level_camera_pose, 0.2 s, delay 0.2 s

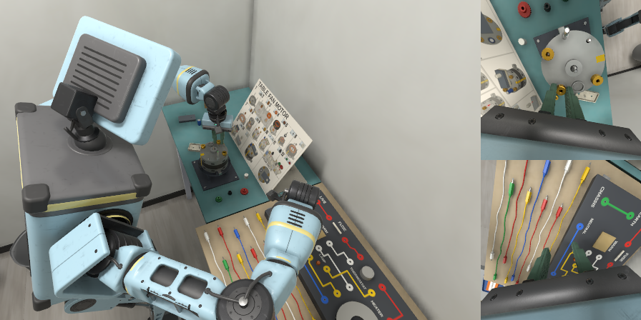R 167 782 389, 0 100 -1, 48 1 87, 42. L -67 802 816, 0 100 0, -99 0 14, 18. Base. Camera 1794, 2 75 66, 100 -3 0
R542695347500600499548501587042 L483701454500600500401500514018 B500500500

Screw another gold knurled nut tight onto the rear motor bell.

L483701454500600500451500587000
